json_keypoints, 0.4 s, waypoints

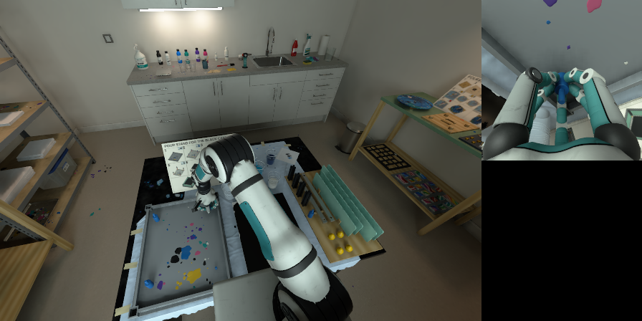R 590 217 38, 0 -1 -100, 100 1 0, 23, tips 0 -19 146, 18 -6 147, 11 16 147, -11 16 147, -18 -6 147. Base. Camera 23 170 914, 70 -16 -70, -23 -97 0
{"arm": {"points": [589.2, 218.1, 158.3, 568.3, 216.5, 38.2, 611.1, 216.8, 38.4], "thumb": [0.0, -19.5, 146.3], "index": [18.5, -5.6, 146.5], "middle": [11.1, 16.0, 146.7], "ring": [-11.3, 15.6, 146.7], "little": [-18.1, -5.8, 146.9]}, "base": [0.0, 0.0, 0.000]}

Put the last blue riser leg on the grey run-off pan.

{"arm": {"points": [589.8, 217.5, 180.2, 566.8, 215.9, 60.1, 613.9, 216.2, 60.3], "thumb": [0.0, -21.2, 146.6], "index": [21.3, -6.8, 146.7], "middle": [13.1, 18.2, 146.8], "ring": [-13.2, 17.8, 146.8], "little": [-21.3, -7.1, 147.0]}}
